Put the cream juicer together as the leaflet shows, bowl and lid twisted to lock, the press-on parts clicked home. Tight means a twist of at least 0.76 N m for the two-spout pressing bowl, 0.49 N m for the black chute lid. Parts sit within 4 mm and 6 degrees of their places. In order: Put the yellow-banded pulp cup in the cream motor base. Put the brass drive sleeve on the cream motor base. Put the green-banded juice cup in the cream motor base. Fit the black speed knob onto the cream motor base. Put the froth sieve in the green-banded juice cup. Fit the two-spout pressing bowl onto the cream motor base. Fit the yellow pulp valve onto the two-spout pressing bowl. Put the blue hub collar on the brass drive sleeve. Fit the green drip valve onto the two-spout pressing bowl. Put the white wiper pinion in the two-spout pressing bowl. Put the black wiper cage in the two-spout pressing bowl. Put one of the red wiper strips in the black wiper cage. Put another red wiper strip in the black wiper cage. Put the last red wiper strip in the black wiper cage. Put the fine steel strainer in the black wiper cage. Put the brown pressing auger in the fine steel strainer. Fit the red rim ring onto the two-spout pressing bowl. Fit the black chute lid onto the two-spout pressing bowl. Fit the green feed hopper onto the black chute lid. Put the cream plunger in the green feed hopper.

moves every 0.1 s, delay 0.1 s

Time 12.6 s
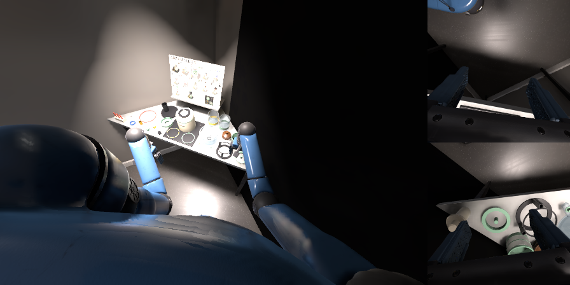C556 R536687352500600500405500531094e547641274 L412687344500600500405500531094e445653275

hold
B500502500
B501507500
B503513499
B504520498
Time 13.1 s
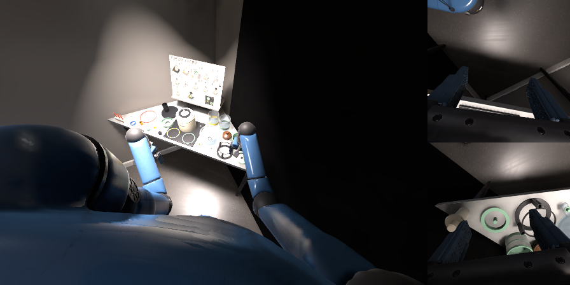C556 R536687353500600500405500531094e547641274 L411686344500600500405500531094e445653275

B505527498
B507533498
B508538498
B508543498
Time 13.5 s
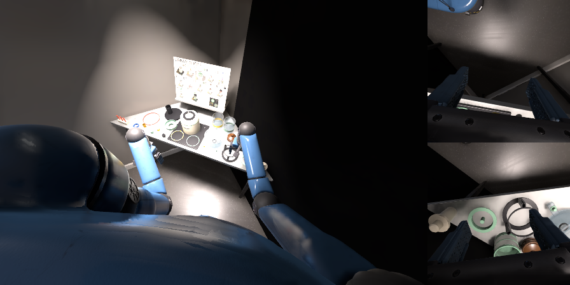C556 R536687352500600500405500531094e549641273 L412687344500600500405500531094e447653274

B509547497
B510551497
B511555497
B512558496
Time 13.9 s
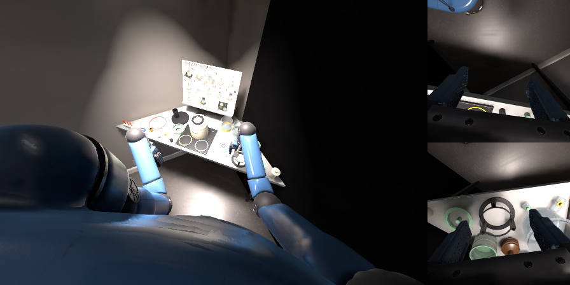C556 R536687352500600500405500531094e550641273 L412687344500600500405500531094e447653274

B512560496
B512562496
B513563496
B513562496
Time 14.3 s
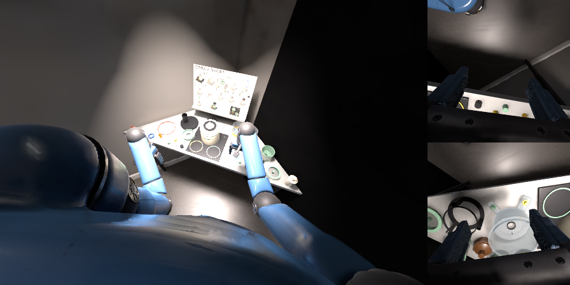C556 R536687352500600500405500531094e551641272 L412687344500600500405500531094e448653273

B512561497
B512561497
B512559496
B511556496
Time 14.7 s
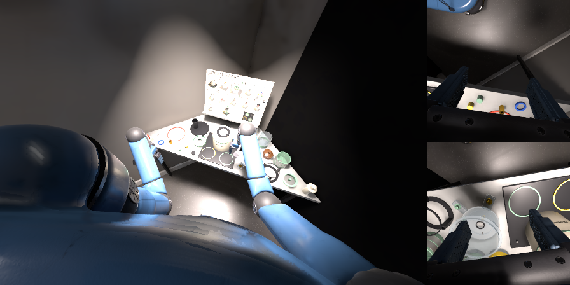C556 R536687352500600500405500531094e550641273 L412687344500600500405500531094e448653273

B510552497
B510548497
B509544497
B508539498
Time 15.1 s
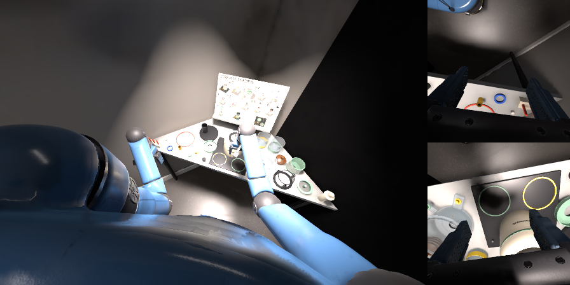C556 R536687352500600500405500531094e550641273 L412687344500600500405500531094e448653274

B506534498
L501499499 B505528498
B504522499
B503516499
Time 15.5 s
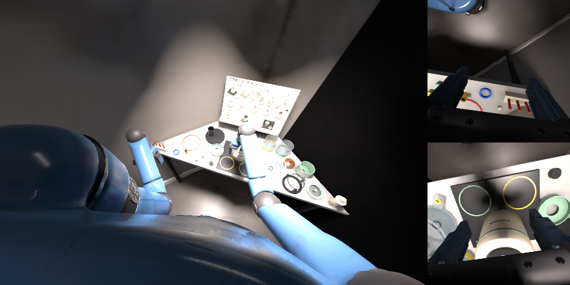C556 R536687352500600500405500531094e549641273 L412687343500600500405500531094e447653274

B502509499
hold
hold
hold
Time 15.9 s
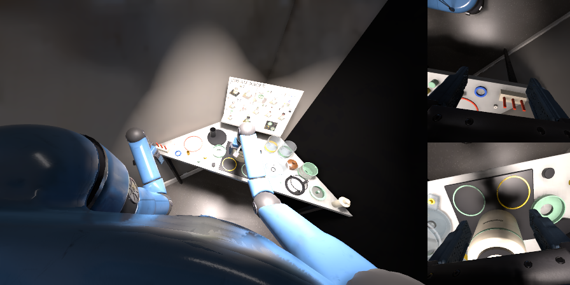C556 R536687352500600500405500531094e548641274 L412687344500600500405500531094e446653275

hold
hold
hold
hold
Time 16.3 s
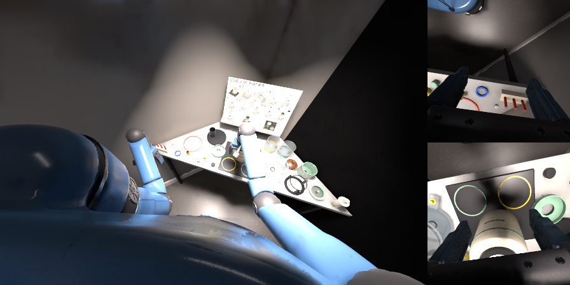C556 R536687352500600500405500531094e547641274 L412687344500600500405500531094e445653275

hold
hold
R517496507502498500500 L515501511
R534493515504494499500 L528502523
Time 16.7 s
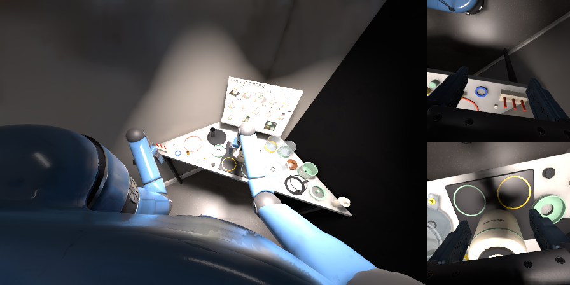C556 R537687353500600500405500531094e547641274 L413687344500600500405500531094e445653275

R544491520506490498500 L537503530502500499500
R548490524508487498500 L541505534504500499500
R550489525509486498500 L542505535505500498500
R549489524510486499500 L542504535505500498500
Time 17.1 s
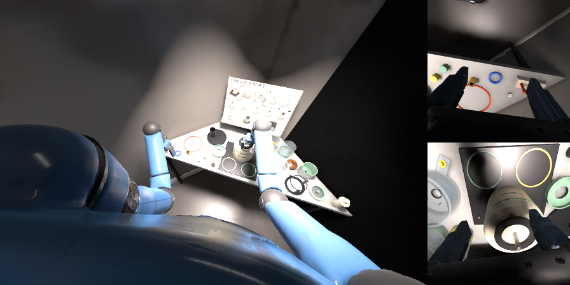C556 R556683362501599511401500515094e554639277 L429689358501600503405499531094e447652280

R548489524510486499500 L542505535505500498500
R548489524510486499500 L541506534505500498500
R547489524510486500500 L534507529505500498500
R547489525510487501500 L525507522504501498500
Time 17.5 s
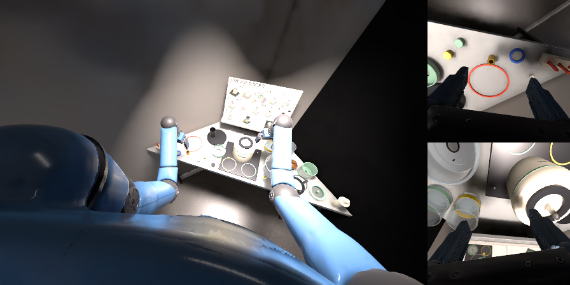C556 R578678373498597526400500493094e563636281 L447692373503599510405500531094e450650288

R548490524507490501500 L514505512
R547491522504495500500
R539494518502498500500 L499499500501500500500
R529497513 L499499499
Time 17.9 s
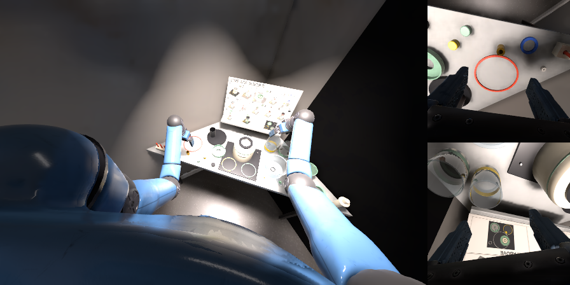C556 R599674384493594533402500480094e575628288 L452693378504599513405500532094e451649291

R515498506
R504499501
R500500500
hold
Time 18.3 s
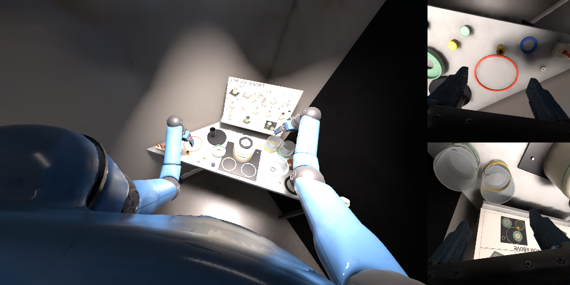C556 R605674386493594534402500480094e580622292 L452693378504599513405500532094e451649291

hold
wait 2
R500502499 L500502500
R500507499e500508500 L499507500e500508500
R500515500e500517500 L499515500e500517500
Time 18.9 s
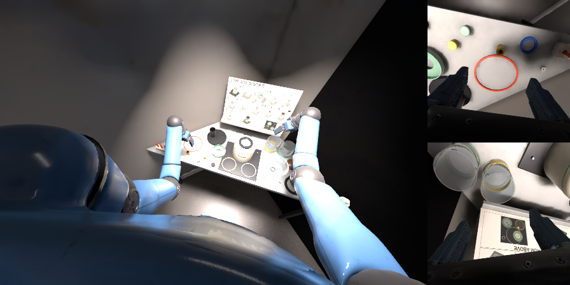C556 R605674386493594534402500480094e580622292 L452694378504599513405500532094e451649291

R500522500e500522500 L500522500e500522500
R500526501e500521500 L501526500e500521499
R500524500e500520500 L500524500e500520499
R500520500e500520500 L500520500e500520500
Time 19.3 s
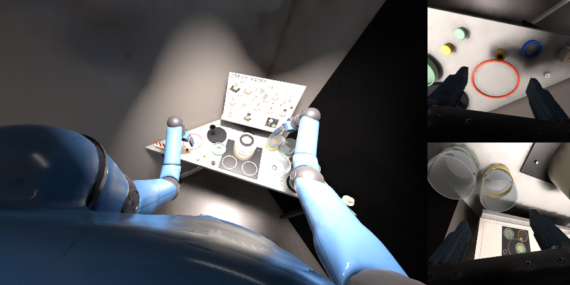C556 R605676386493594533402500480094e580622292 L452695378504599513405500532094e451649291

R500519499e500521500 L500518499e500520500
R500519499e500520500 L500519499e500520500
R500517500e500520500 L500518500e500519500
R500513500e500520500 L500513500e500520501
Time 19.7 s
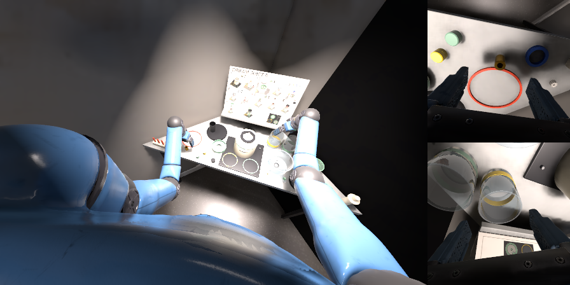C556 R605676386493594534402500480094e580622292 L452695378504599513405500532094e451649291

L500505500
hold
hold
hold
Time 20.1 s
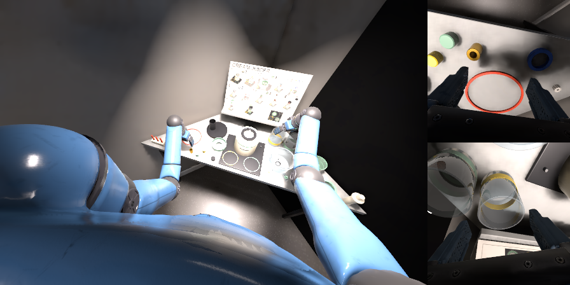C556 R605674386493594534402500480094e580622292 L452693378504599513405500532094e451649291

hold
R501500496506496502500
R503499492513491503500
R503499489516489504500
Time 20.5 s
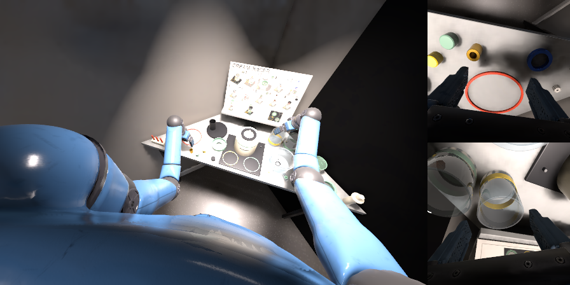C556 R605674386491593537403499478094e580624290 L452693378504599513405500532094e452649291

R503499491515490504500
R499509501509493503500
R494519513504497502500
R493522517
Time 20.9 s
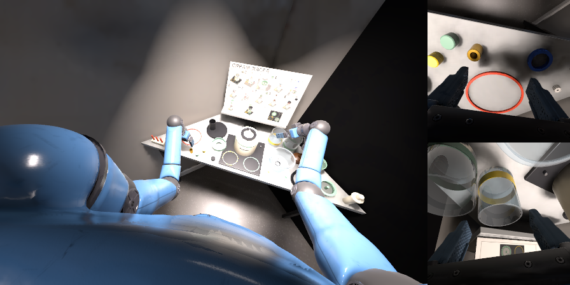C556 R605675384480583552407500464094e581631282 L452693378504599513405500532094e451649292

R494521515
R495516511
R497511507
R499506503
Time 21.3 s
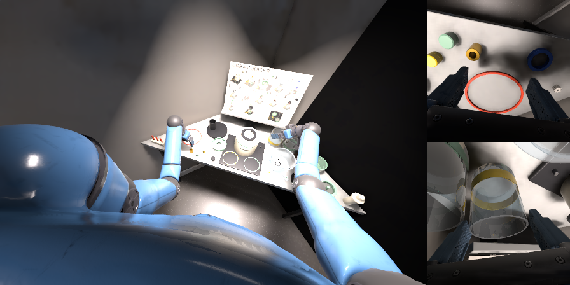C556 R603684389479582553407499463094e582627286 L452693377504599513405500532094e451649291

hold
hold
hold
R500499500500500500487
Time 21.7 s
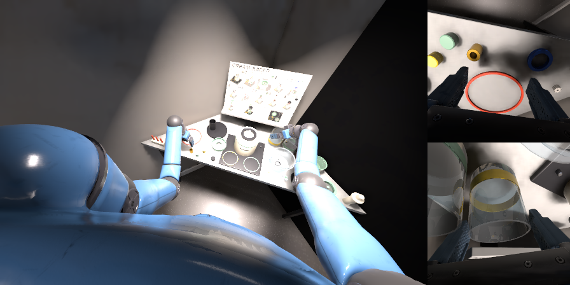C556 R602686391479582553407500463094e582625288 L452693378504599513405500532094e451649291

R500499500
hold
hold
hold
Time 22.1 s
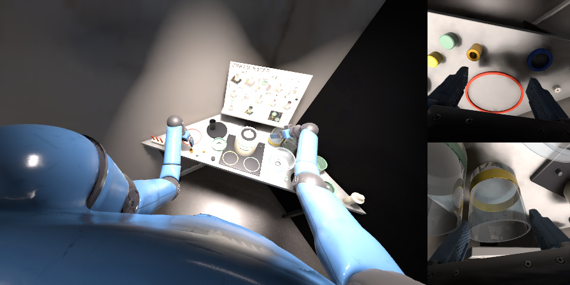C556 R602686391479582553407500463090e582625288 L452693378504599513405500532094e451649291

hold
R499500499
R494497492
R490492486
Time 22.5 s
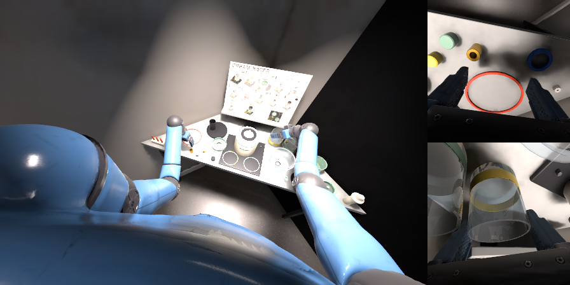C556 R602685390479582553407500464086e582626287 L452693378504599513405500532094e451649291

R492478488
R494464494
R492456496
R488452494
